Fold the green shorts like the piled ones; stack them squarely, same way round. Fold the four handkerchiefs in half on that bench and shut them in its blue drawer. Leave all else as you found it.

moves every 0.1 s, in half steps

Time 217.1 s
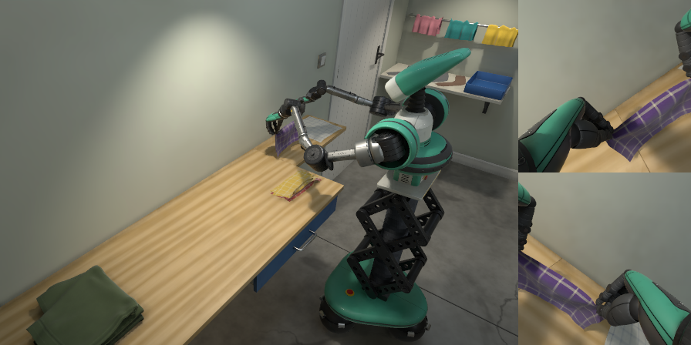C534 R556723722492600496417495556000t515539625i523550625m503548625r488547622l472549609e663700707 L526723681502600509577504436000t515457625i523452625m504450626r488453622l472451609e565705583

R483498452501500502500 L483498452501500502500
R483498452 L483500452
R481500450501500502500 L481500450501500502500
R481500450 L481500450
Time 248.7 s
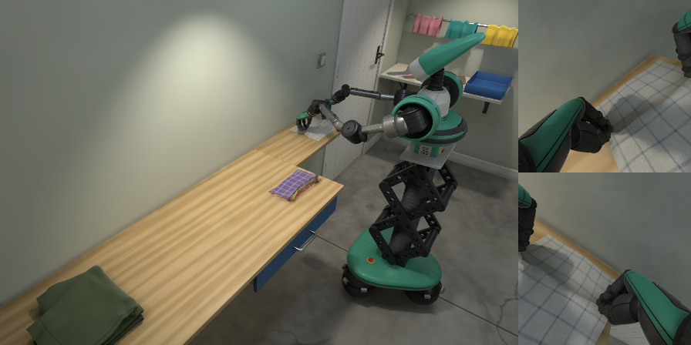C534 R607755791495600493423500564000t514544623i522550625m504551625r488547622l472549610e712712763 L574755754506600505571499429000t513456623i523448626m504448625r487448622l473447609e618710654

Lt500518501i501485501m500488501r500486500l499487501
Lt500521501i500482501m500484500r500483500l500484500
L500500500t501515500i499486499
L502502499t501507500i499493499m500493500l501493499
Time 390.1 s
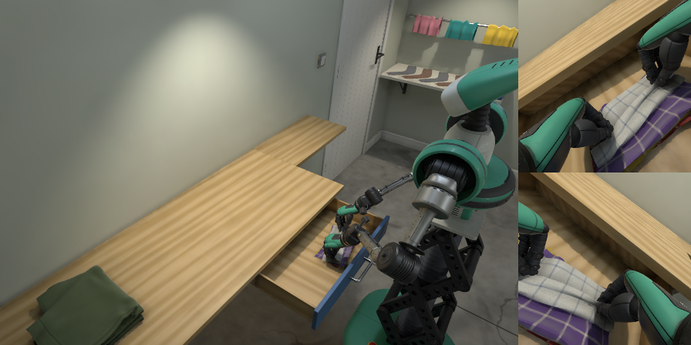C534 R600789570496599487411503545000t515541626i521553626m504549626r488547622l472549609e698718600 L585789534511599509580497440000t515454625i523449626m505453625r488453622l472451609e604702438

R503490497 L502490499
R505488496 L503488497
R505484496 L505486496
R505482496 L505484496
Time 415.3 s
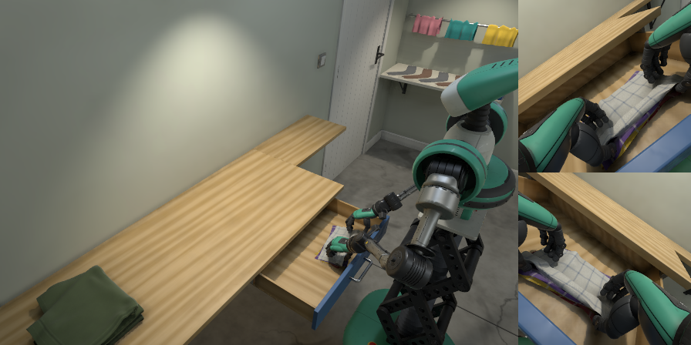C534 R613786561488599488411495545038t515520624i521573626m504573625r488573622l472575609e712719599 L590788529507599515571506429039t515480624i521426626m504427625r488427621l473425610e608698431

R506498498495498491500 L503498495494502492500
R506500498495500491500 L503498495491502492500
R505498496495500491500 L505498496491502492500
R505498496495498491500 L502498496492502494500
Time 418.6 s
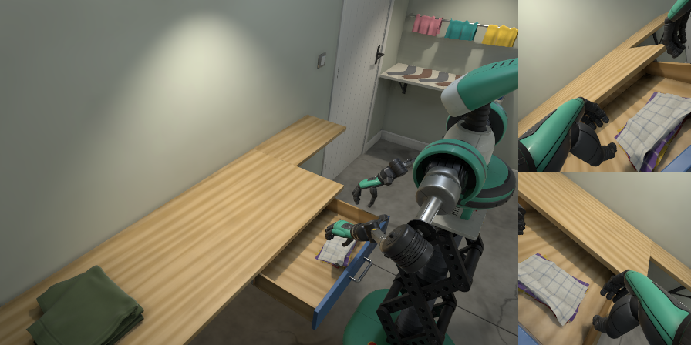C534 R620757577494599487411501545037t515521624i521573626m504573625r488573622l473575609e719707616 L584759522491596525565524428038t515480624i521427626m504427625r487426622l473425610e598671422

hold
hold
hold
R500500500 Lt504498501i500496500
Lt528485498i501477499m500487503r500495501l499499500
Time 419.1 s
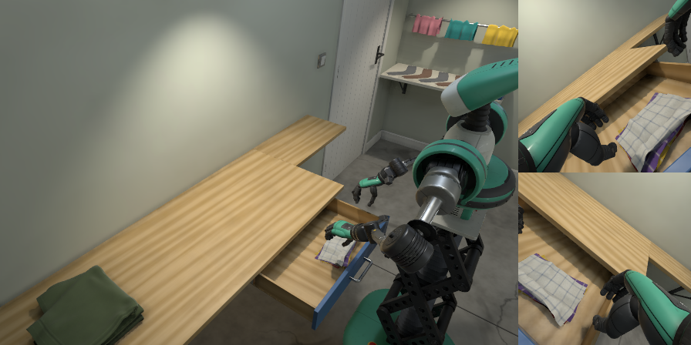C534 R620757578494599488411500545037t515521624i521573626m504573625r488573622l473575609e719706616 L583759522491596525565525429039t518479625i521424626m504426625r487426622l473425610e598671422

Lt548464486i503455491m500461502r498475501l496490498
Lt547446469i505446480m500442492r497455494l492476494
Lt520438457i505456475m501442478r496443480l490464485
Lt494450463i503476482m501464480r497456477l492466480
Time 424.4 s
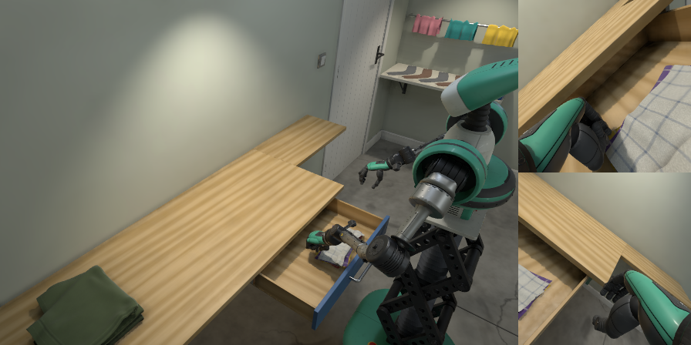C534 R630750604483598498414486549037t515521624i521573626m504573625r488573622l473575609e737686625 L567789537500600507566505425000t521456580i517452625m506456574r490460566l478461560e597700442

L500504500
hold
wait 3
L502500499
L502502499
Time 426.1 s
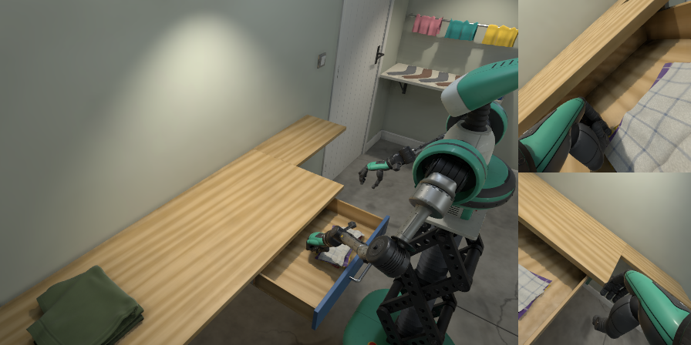C534 R630750604483598498414486549037t515521624i521573626m504573625r488573622l473575609e737686625 L567791537500600507566505425000t521456580i517452625m506456574r490460566l478461560e598701443

L502502499
L502504499
hold
L500502500
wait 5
L499502496
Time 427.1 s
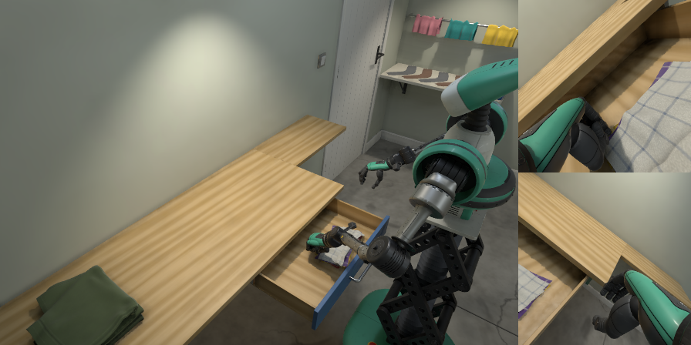C534 R630750604483598498414486549037t515521624i521573626m504573625r488573622l473575609e737686625 L567792537500600507566505425000t521456580i517452625m506456574r490460566l478461560e598701443

L498502494
L498502491
L498502488
L499502486
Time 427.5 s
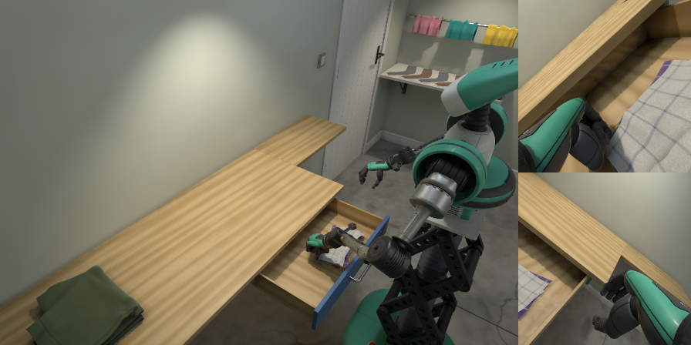C534 R631750604482598498414486549037t515521624i521573626m504573625r488573622l473575609e737686625 L567792535500600507566505425000t521456580i517452624m506456574r490460566l478461560e598700442

L499502486
L500502487
L501502486
L503502485
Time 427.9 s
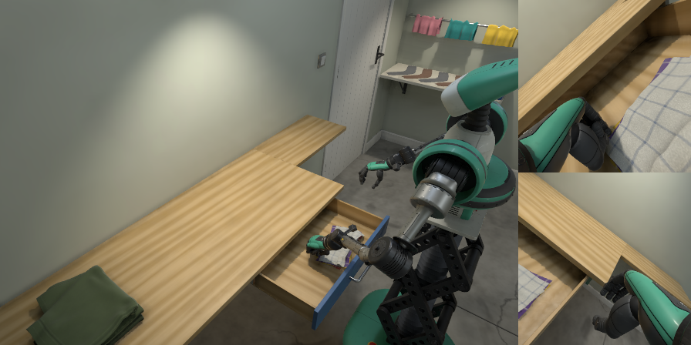C534 R631750604482598498414486549037t515521624i521573626m504573625r488573622l473575609e737686625 L567792533500600507566505425000t521456580i517452624m506456574r490460566l478461560e598699440

L504502486
L503502487i499499500
L504502489
L505502491
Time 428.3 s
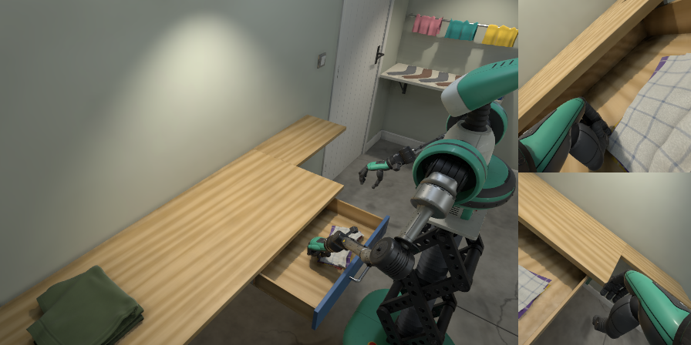C534 R631750604482598498414486549037t515521624i521573626m504573625r488573622l473575609e737686625 L568792530500600507566505425000t521456580i517452624m506456574r490460566l478461560e599698438

L505502493i500501500
L503502495i500500499
Li500501499
Li500501499
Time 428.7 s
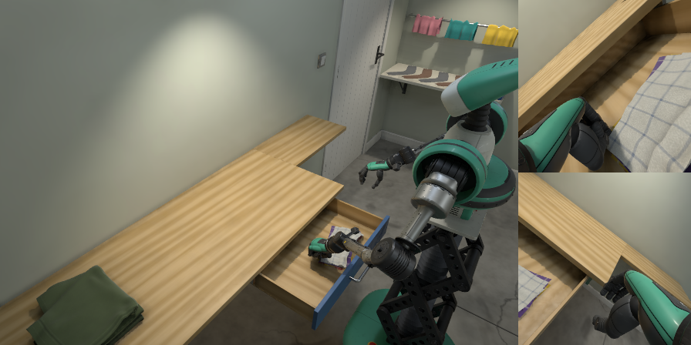C534 R631750604482598498414486549037t515521624i521573626m504573625r488573622l473575609e737686625 L569792529500600507567505426000t521456580i517453624m506456574r490460566l478461560e599698438

hold
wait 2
L498494501
L497486503
L497476503
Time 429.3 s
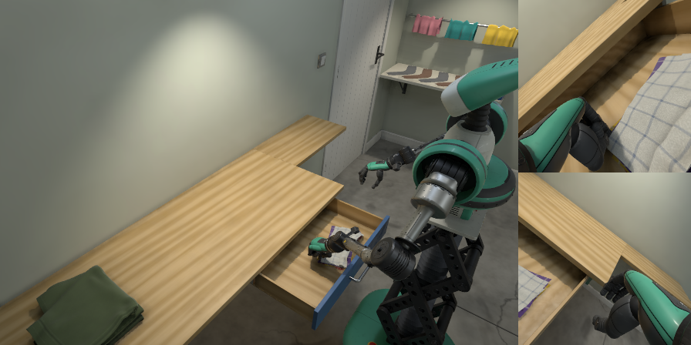C534 R630750604483598498414486549037t515521624i521573626m504573625r488573622l473575609e737686625 L568791529500600507566505425000t521456580i518455624m506456574r490460566l478461560e599697437

L496468501
L497462497503500503500i500498501
L501458492507500505500
L505456488507500505500
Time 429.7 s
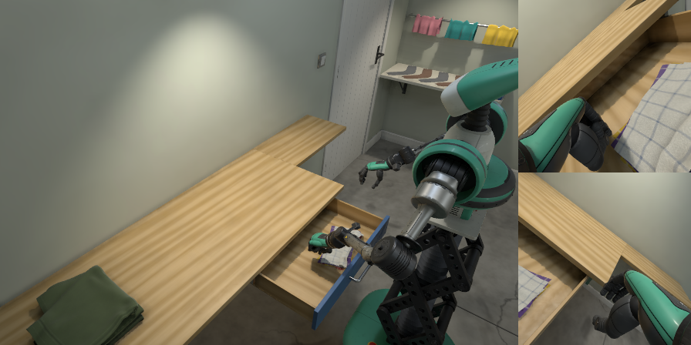C534 R630750604483598498414486549037t515521624i521573626m504573625r488573622l473575609e737686625 L568783529498600509566508426000t521456580i518454624m506456574r490460566l478461560e598693434

L507456486508500506500i499498500
L510458487509500508500
L514462486510500510500i500499500
L518466488510500510500
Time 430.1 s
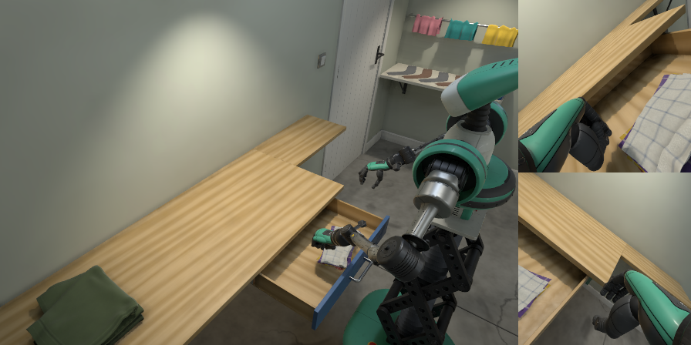C534 R630750604483598498414486549037t515521624i521573626m504573625r488573622l473575609e737686625 L570774526492599515566516426000t521456580i518454624m506456574r490460566l478461560e600687428

L517470489510500510500i500498501
L514478491508500506500i500498501
L511484494505500503500
L505492496504500502500i499499500
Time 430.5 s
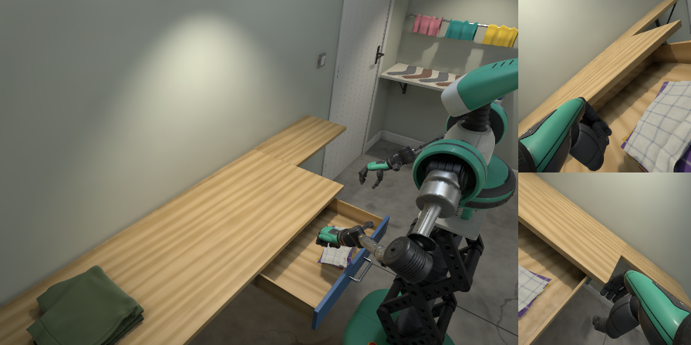C534 R631750604482598498414486549037t515521624i521573626m504573625r488573622l473575609e737686625 L572770524488597520565523428000t521456580i518453624m506456574r490460566l478461560e602684424

hold
hold
hold
hold
Lt500499508i499490503
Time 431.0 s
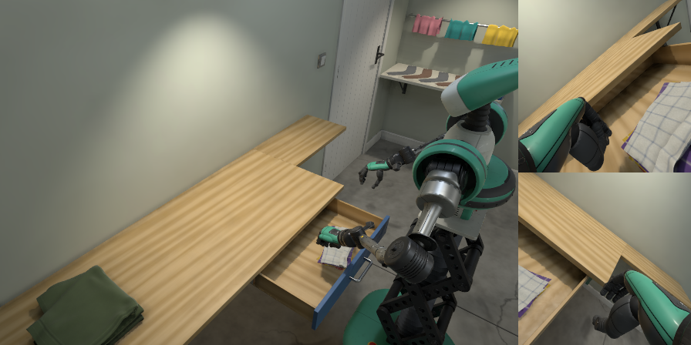C534 R630750604483598498414486549037t515521624i521573626m504573625r488573622l473575609e737686625 L573769524487597521565525428000t521456580i518455624m506456574r490460566l478461560e602684424

Lt498507528i497471505
Lt496531542i497456503
Lt495550534i499451498l501500500
Lt496548515i500464495
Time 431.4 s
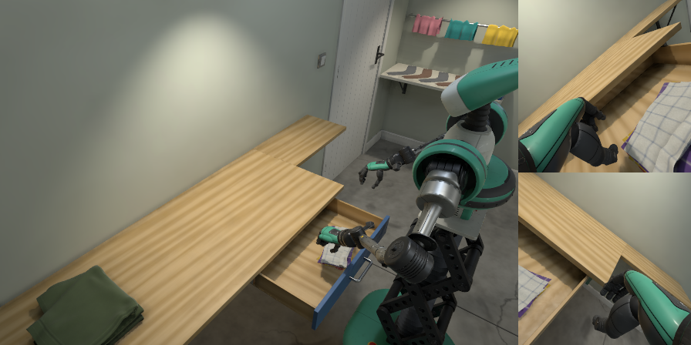C534 R630750604483598498414486549037t515521624i521573626m504573625r488573622l473575609e737686625 L572769524487597521565525428047t516494626i515407627m506456574r490460566l478461560e602684424

Lt498527500
Lt499511498
Lt500504499
hold
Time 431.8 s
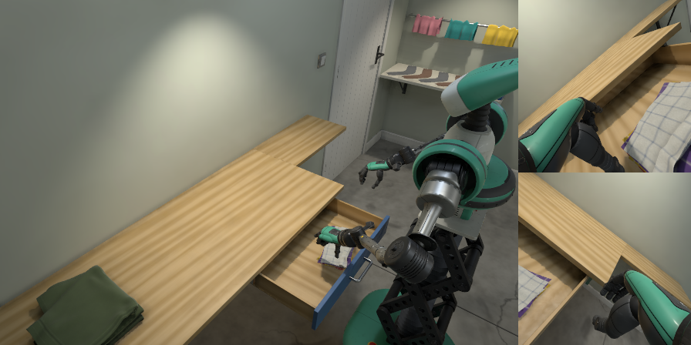C534 R630750604483598498414486549037t515521624i521573626m504573625r488573622l473575609e737686625 L573769524487597521565525428071t515512623i515395624m506456574r490460566l478461560e602684424

Lt500498501i500503501
L500500500499500498500t500492501i500508501
L500502500t500487501i500512501
L497506500497500497500t500487501i500510500
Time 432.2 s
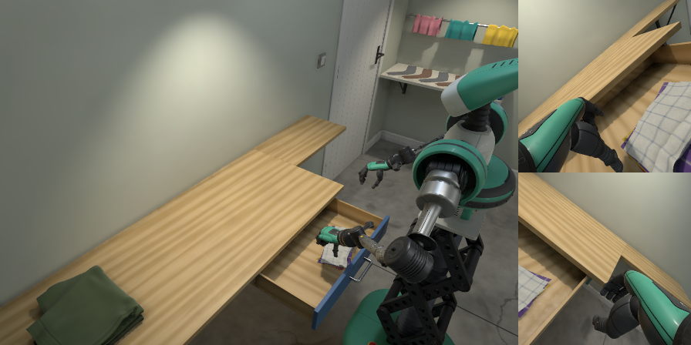C534 R630750604483598498414486549037t515521624i521573626m504573625r488573622l473575609e737686625 L573770524488597521565524428056t515503624i515407627m506456574r490460566l478461560e602684424

L496508501496500495500i500506499
L497508503498502494500i500507499
L497510503498502494500t500498498i500511500
L496512501496502493500t500493499i500511500
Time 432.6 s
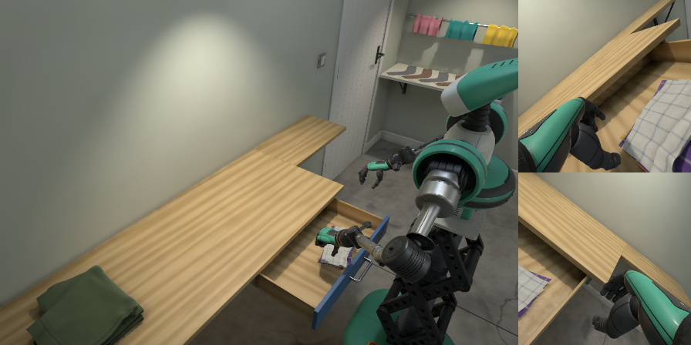C534 R630750604483598498414486549037t515521624i521573626m504573625r488573622l473575609e737686625 L572771524491598519565520427045t515496625i515416625m506456574r490460566l478461560e601684425

L496514501496500493500t500490500i500512500
L497514503495500494500t500489500i500512500
L498514501495502494500t500490500i500505500
L497514503498502494500t500491500i500505500
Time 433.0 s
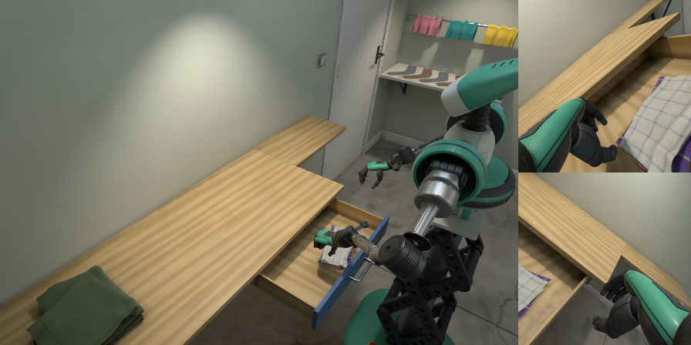C534 R630750604483598498414486549037t515521624i521573626m504573625r488573622l473575609e737686625 L571775525497599516565514425025t515482625i515429626m506456574r490460566l478461560e599685427

L498516501498502494500t500501500
L498516501496500493500t501495499i501511498m500500499r500500499l501500499
L498514501496500493500t500498500i499501500m501500500r501500500l501500500
L496516501496500493500t500495500i499498500m500500501
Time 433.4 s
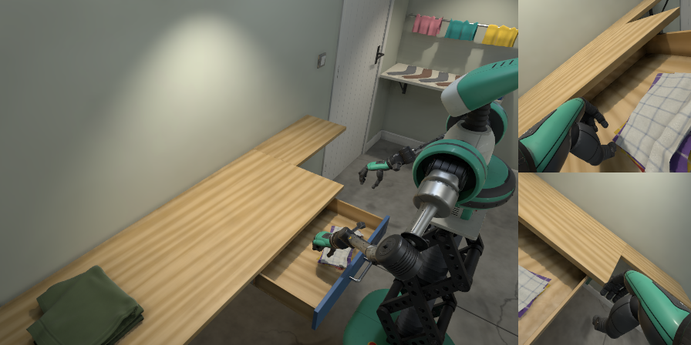C534 R630750604483598498414486549037t515521624i521573626m504573625r488573622l473575609e737686625 L571778525501599514565510425018t515478624i516436625m506456574r490460566l479461560e598687429

L497518500498502494500t500496500i500501500m500500501
L498518501498502494500t500497500i500498500
L498520501498500494500t500499500
L497520503498500494500
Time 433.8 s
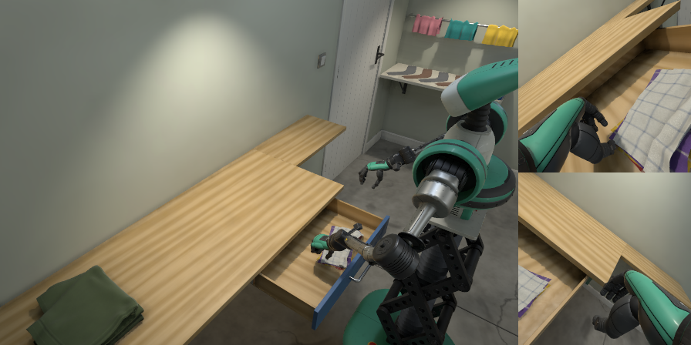C534 R630750604483598498414486549037t515521624i521573626m504573625r488573622l473575609e737686625 L571782525506599512565505424016t515475624i515432625m506456575r491460566l479461560e597688431

L500522500496500493500i500499500
L498518501
L500518500496502495500
L499514498
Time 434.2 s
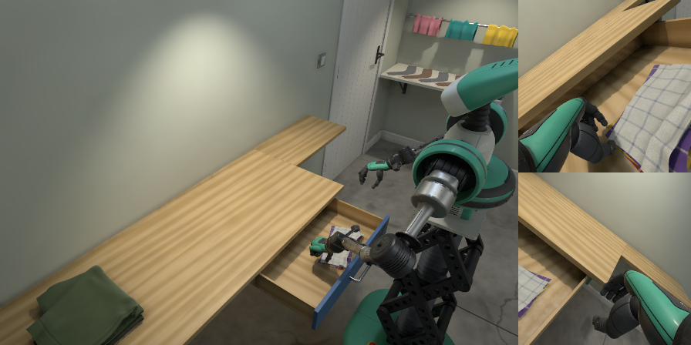C534 R630750604483598498414486549037t515521624i521573626m504573625r488573622l473575609e737686625 L571787525510599509565500424017t515475624i515431625m506456575r491460566l479461560e596690433

L499508498497500497500
L500504500
hold
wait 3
L500500500
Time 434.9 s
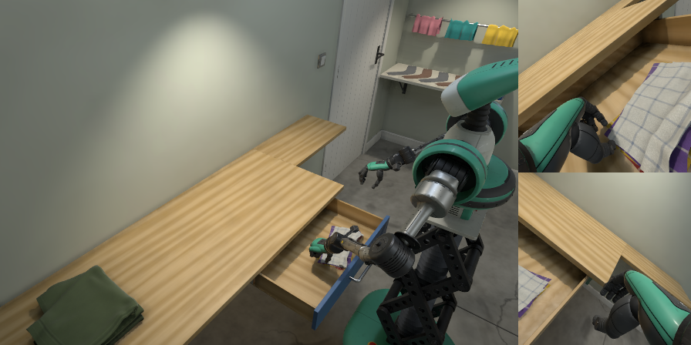C534 R630750604483598498414486549037t515521624i521573626m504573625r488573622l473575609e737686625 L571787525511599509565499424017t515475624i515431625m506456575r491460566l479461560e596690434

L500502503
L501504504
L501504504
L500506503
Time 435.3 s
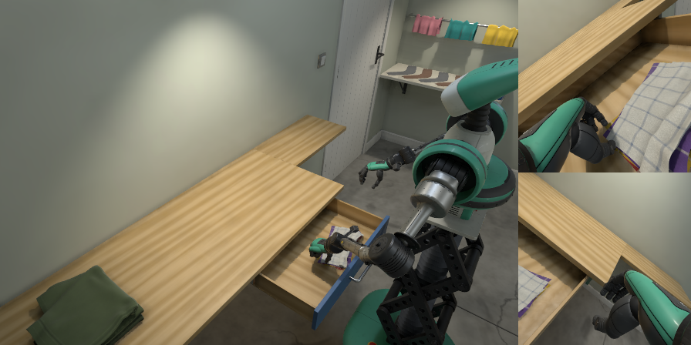C534 R630750604483598498414486549037t515521624i521573626m504573625r488573622l473575609e737686625 L571788526511599509565499424017t515475624i515431625m506456575r491460566l479461560e596691435

L500508503
L501508502
L500508500
L500506500
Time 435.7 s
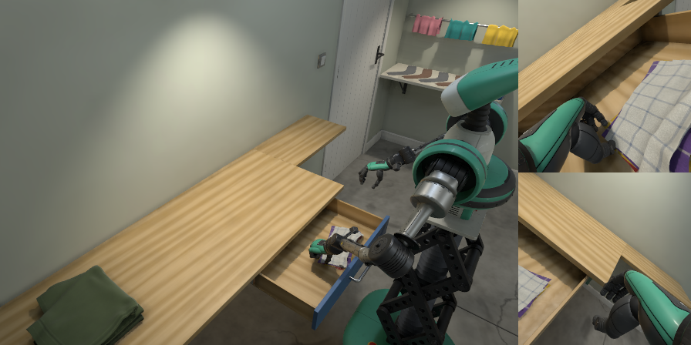C534 R630750604483598498414486549037t515521624i521573626m504573625r488573622l473575609e737686625 L571790526511599509565499424017t515475624i515431625m506456575r491460566l479461560e596693435

L500506500
L500504500
L500504500
hold
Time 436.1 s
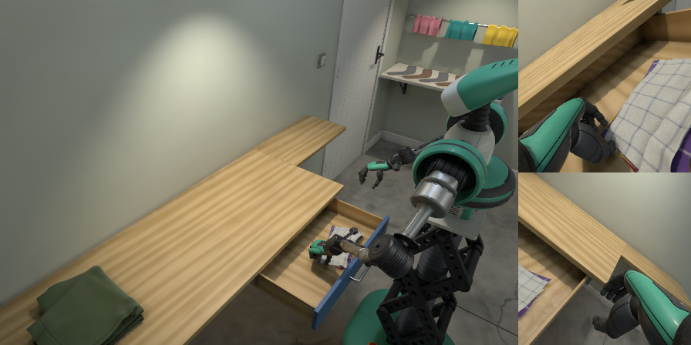C534 R630750604483598498414486549037t515521624i521573626m504573625r488573622l473575609e737686625 L571791526511599509565499424017t515475624i515431625m506456575r491460566l479461560e596693436

hold
hold
hold
L500502500
hold
hold
L500504500
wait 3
L500502500t500494500i500505500
L497502503t500489500i501511500
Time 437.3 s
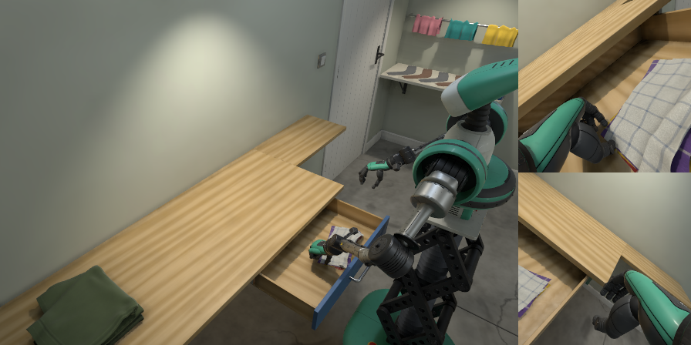C534 R631750604482598498414486549037t515521624i521573626m504573625r488573622l473575609e737686625 L571791526512599509565499424014t515474625i515434625m506456575r491460566l479461560e596693436

L495502507t500493500i500507500
L494502508t500491498i500507498m500500499r499500499l500500499
L494502505t501481494i502517494m500500497r499500497l500500497
L494502505t503472489i505525489r500500497
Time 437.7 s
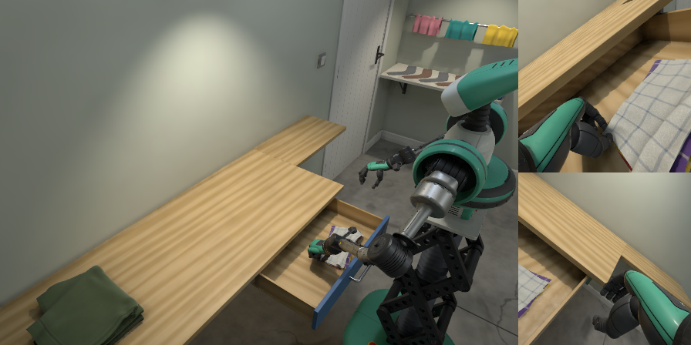C534 R631750604482598498414486549037t515521624i521573626m504573625r488573622l473575609e737686625 L570791527512599509565499424000t516463623i516445623m506456573r490460565l479461559e596694437

L495502507m500500497r500500497l501500497
L495500507t502478490i504520490m500500497r500500497l501499497
L495500507m500500497r500500497
L495502507t502477490i504521490m500500497r500500497l500500498
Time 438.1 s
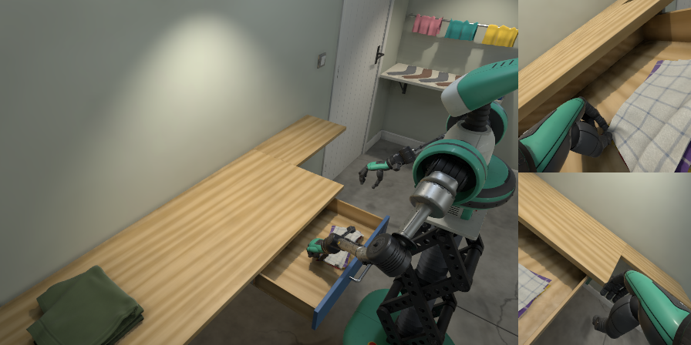C534 R631750604482598498414486549037t515521624i521573626m504573625r488573622l473575609e737686625 L569791529511599509565499424000t516461623i517446623m506456569r490460561l479460555e595694438

L495502507m500500497r500499497l500500498
L497502503m500500497l500500498
Lm500500497r500499498l500499498
Lt502478491m500500497r500499498
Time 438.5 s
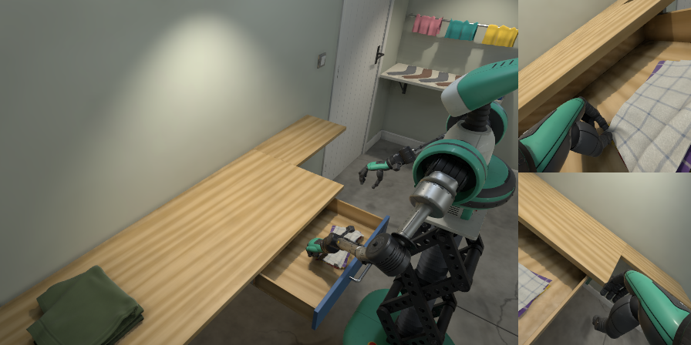C534 R631750604482598498414486549037t515521624i521573626m504573625r488573622l473575609e737686625 L568791529511599509565499424000t516460623i517446624m507456565r490459558l479460552e595695439

Lt502480491i503519491m500500497l500499499
Lt502481492i503519492m500499498r499499499l500499499
Lt501482493i502517493r499499499
Lt500483493
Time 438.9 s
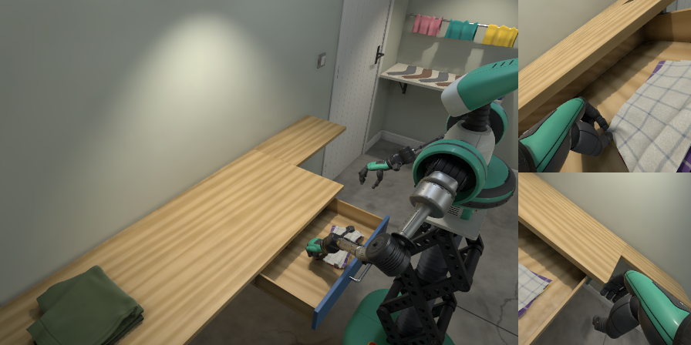C534 R631750604482598498414486549037t515521624i521573626m504573625r488573622l473575609e737686625 L568791529511599509565500424000t516461623i516446624m507455563r490458556l478459551e595695439

Lt501484494i502514494r500498499
Lt501487496i502512496
L500498500t501490496i502509496m500500501r500499500
L498496501t500499499i500500499m500502503r500502503l500501501
L497496503t500510501i499489501m500503507r500503508l501502506
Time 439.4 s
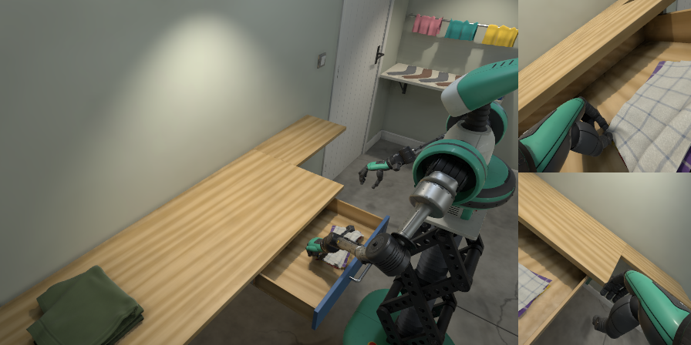C534 R630750604483598498414486549037t515521624i521573626m504573625r488573622l473575609e737686625 L568791530511599509565499424000t516461623i517445624m507456565r490458558l478459552e595694439

L497494503t499514501i498485501m500501509r500502505l501502505
L497492503t499514501
L498492504t499507500r500500502l500500502
L498492504m499499502
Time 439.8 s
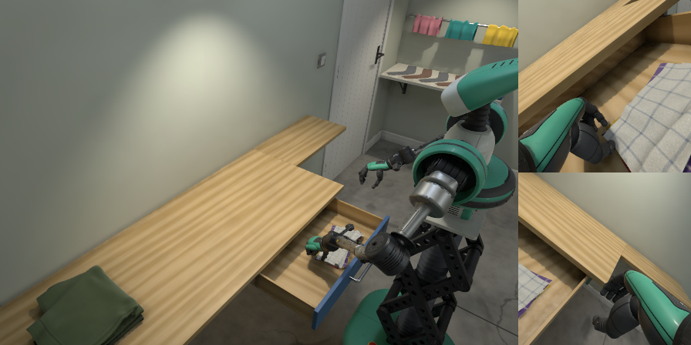C534 R630750604482598498414486549037t515521624i521573626m504573625r488573622l473575609e737686625 L568790530511599509565499424016t515475624i515431625m507457573r490460563l479461557e594694439

L495492504r500500502l500500502
L495490504m500500501r500500502l500500502
L497488503r500500502
L498484501
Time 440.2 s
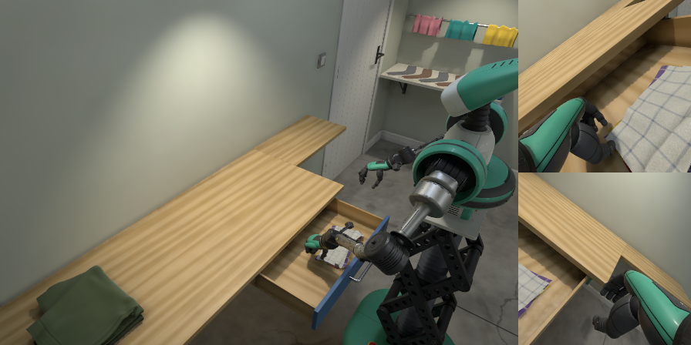C534 R630750604483598498414486549037t515521624i521573626m504573625r488573622l473575609e737686625 L567787531511599509565499424017t515476624i515431625m506457574r490460565l478461559e594693439

L500476500
L502468499
L505460496
L506454492
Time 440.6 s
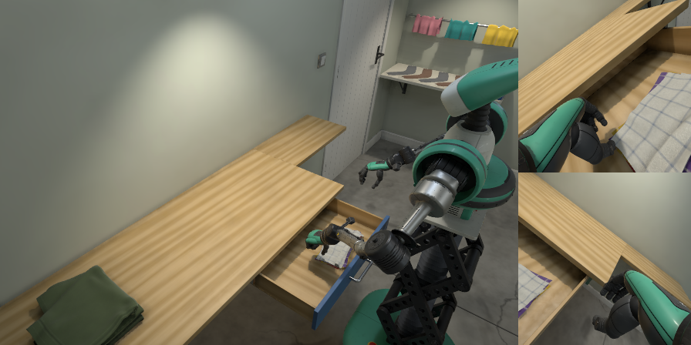C534 R630750604483598498414486549037t515521624i521573626m504573625r488573622l473575609e737686625 L567780530511599509565500424017t515475624i515431625m506457574r490460566l478461559e593689436

L511452488502500499500
L511456485
L513466487
L510478490
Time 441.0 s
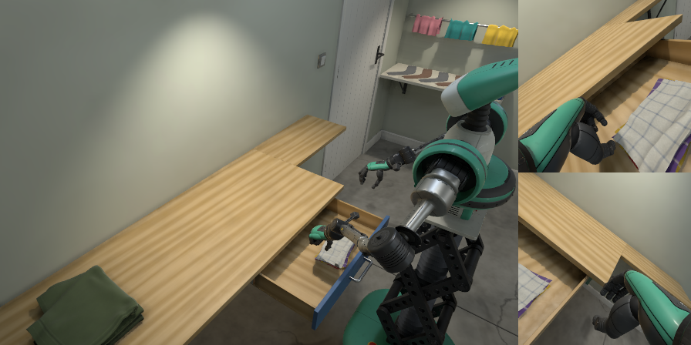C534 R630750604482598498414486549037t515521624i521573626m504573625r488573622l473575609e737686625 L570773528511599510565500424017t515475624i515431625m506457574r490460566l478461559e593683432

hold
L502498499
hold
hold
L502494499503500503500
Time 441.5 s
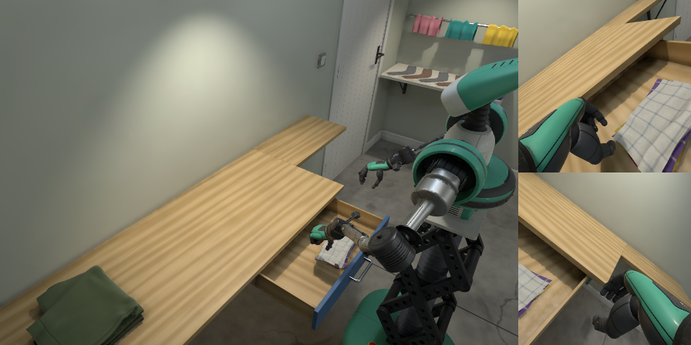C534 R630750604483598498414486549037t515521624i521573626m504573625r488573622l473575609e737686625 L570772527511599510565500424017t515475624i515431625m506457574r490460566l478461559e593681431

L503488497505500506500
L506480495509498511500
L509474492513498515500
L514470491515498519500
